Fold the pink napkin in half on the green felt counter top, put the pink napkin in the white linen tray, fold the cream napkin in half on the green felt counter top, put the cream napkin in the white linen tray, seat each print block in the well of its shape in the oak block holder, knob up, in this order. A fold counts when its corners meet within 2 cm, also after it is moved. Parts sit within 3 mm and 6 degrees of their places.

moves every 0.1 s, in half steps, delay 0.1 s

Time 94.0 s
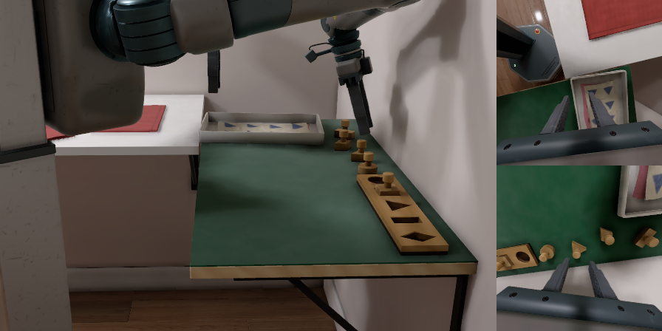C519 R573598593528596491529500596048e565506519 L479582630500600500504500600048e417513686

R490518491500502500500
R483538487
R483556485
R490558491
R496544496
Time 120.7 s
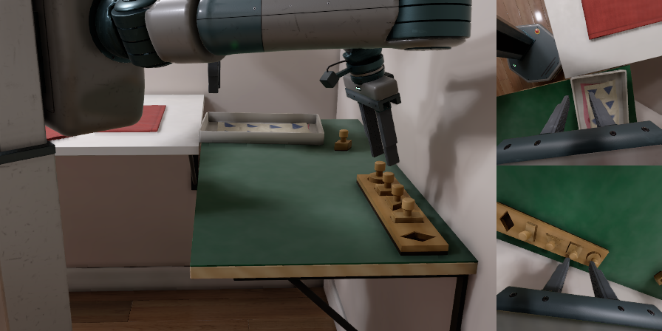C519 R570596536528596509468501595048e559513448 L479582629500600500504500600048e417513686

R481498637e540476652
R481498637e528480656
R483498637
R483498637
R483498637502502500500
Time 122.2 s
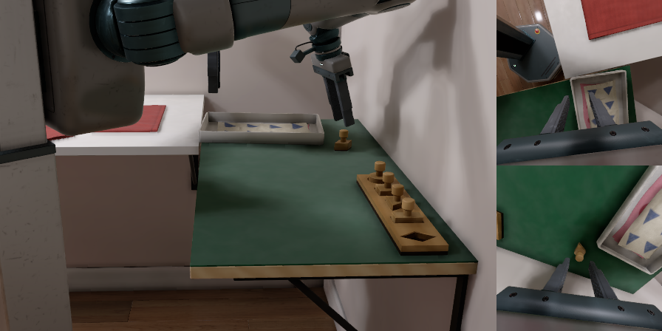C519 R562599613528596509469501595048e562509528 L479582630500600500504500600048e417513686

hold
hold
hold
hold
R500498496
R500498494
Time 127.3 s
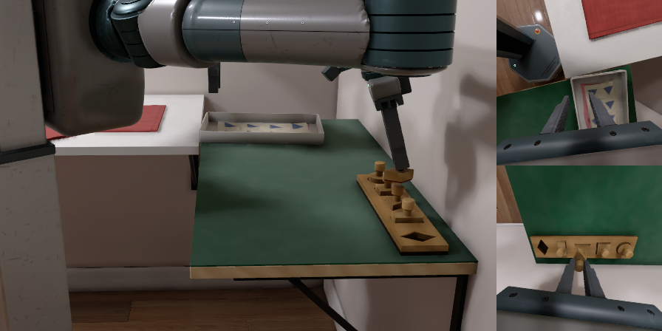C519 R573591507529596497512500599020e546521425 L479582629500600500504500600048e417513686

R511512368498508498500
R508528380e402566423
R507546412e427550448
R503554448e455536472
R499542478e483512489
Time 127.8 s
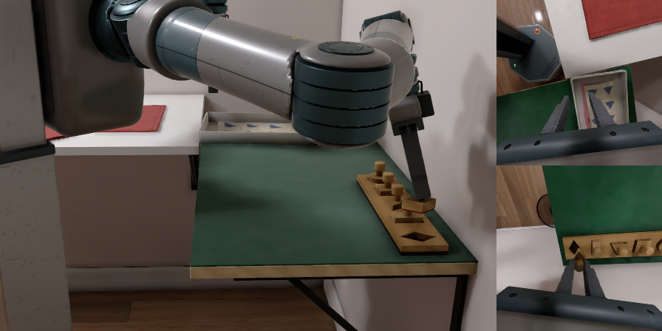C519 R576595481529596495517500599020e525535406 L479582629500600500504500600048e416513686

R498522494e494504496
hold
hold
hold
hold
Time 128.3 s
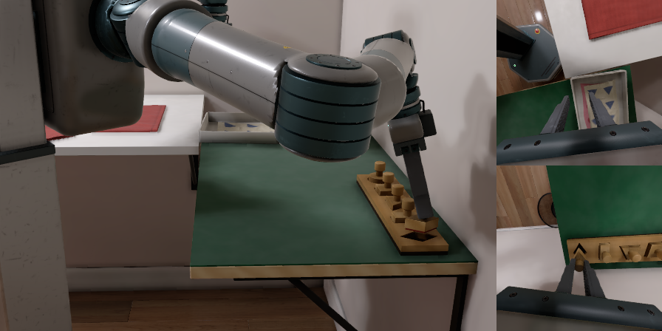C519 R576601478529595495517500599020e522537404 L479582630500600500504500600048e417513687

hold
R498498502
R498496504
hold
hold
hold
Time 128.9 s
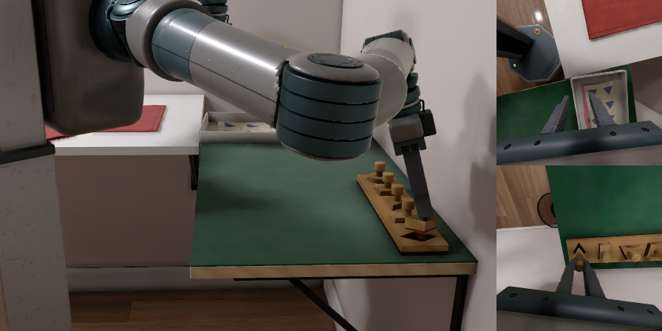C519 R576601479529595495517500599020e522537404 L479582629500600500504500600048e417513686

hold
R496510500
R494522500
R494528498
R496524498
R498520500
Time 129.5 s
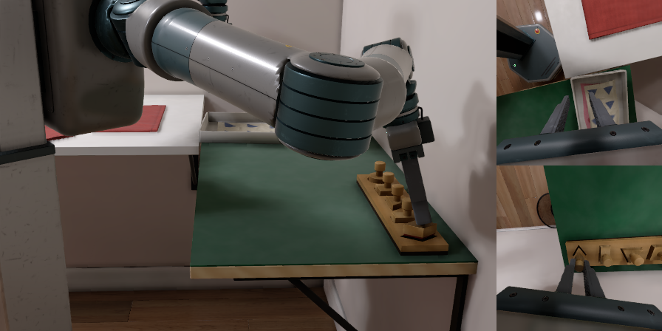C519 R575604478529595495517500599020e522536404 L479582629500600500504500600048e417513686

R498518500
R498514500500500502500
hold
hold
hold
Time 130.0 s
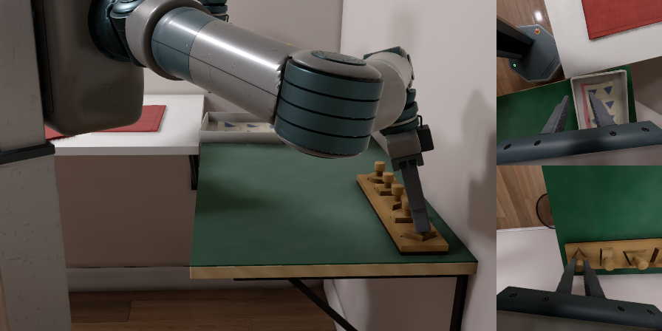C519 R575607478529596495517500599020e522536404 L479582629500600500504500600048e417513686

R498502500500500500528
hold
hold
hold
hold
hold
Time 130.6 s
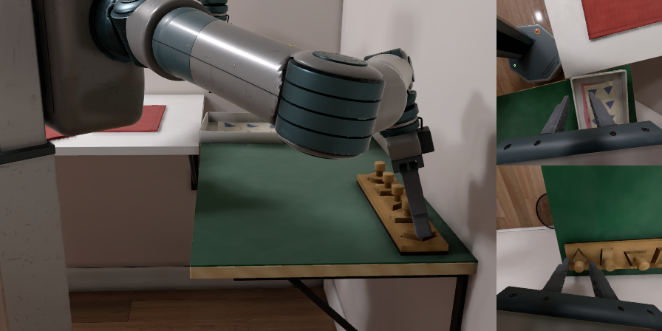C519 R576608478529596495517500599048e523536404 L479582629500600500504500600048e417513686

R498492500
R498472500
R494446500
R482416501e496508498
R466402498
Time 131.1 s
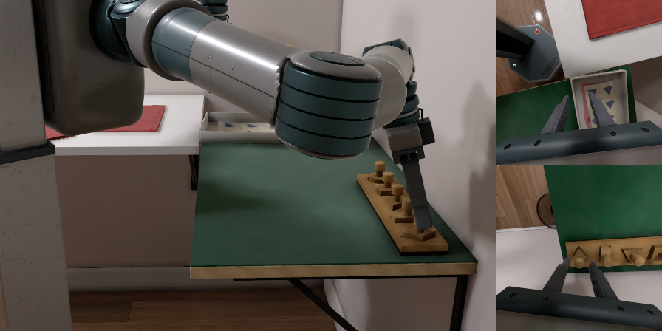C519 R575603478529596495517500599048e522536404 L479582629500600500504500600048e417513686

R438408497
R418426496
R414450493
R432466494
R460482498500500502500
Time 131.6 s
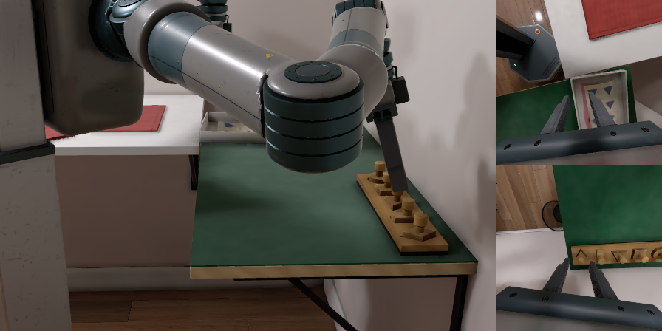C519 R562587478530595495517500599048e518539402 L479582629500600500504500600048e417513686

R482492499
hold
hold
hold
hold
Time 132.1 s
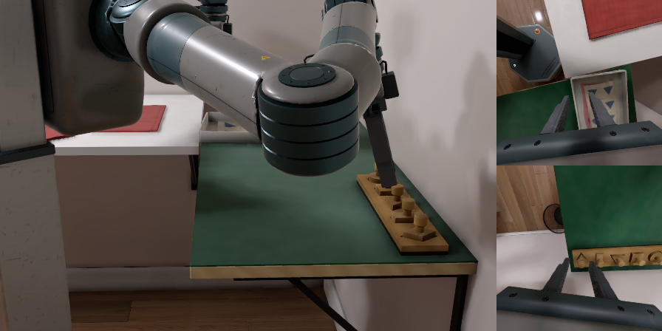C519 R559586477529596495517500599048e517539401 L479582629500600500504500600048e417513686

hold
hold
hold
hold
R496498500
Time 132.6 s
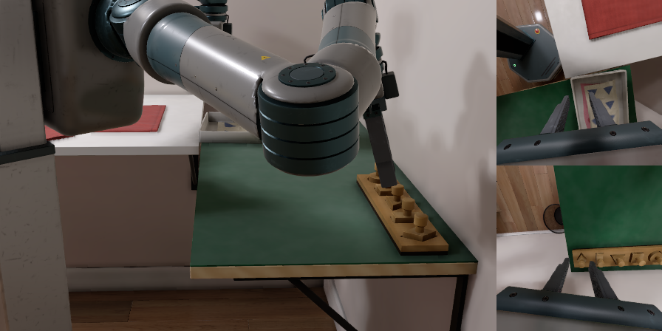C519 R559586477529596495517500599048e517539401 L479582629500600500504500600048e417513686

hold
hold
hold
hold
R498498500
done
